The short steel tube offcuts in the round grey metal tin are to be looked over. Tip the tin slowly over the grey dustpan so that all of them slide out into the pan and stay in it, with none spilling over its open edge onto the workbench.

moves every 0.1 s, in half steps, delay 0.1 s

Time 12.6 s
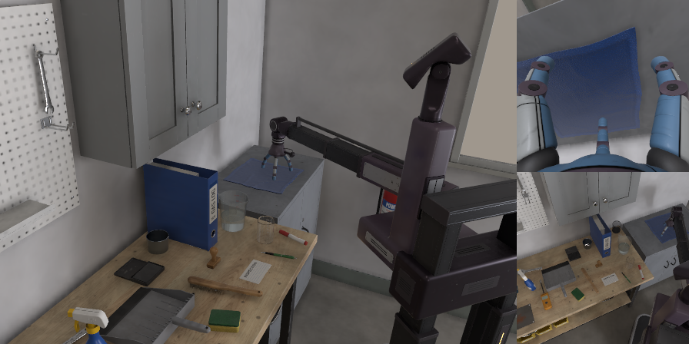C525 R531744771500600500407500463142t500418647i571541647m429541647e546683751

hold
R498500487501500501500t500506500i495497500m505497500
R493500466506502505500t500512500i490494500m510494500
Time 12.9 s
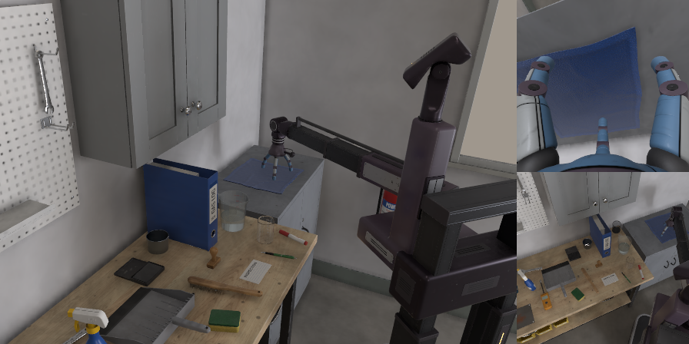C525 R531744770500600500407500463141t500421647i568539647m432539647e546683751

R490498431512504508500t500511500i490494500m510494500
R488496394518506513500t500509499i491495499m509495499
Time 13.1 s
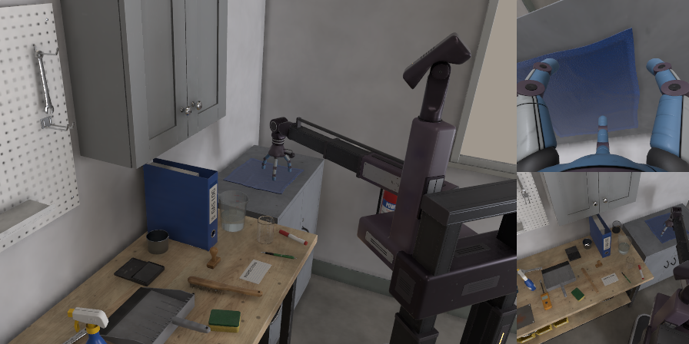C525 R529744765497600504407499464124t500430647i561535647m439535647e546683745

R496494364521506516500t500506500i491495500m509495500
R507492347524502519500t500505500i490495500m510495500
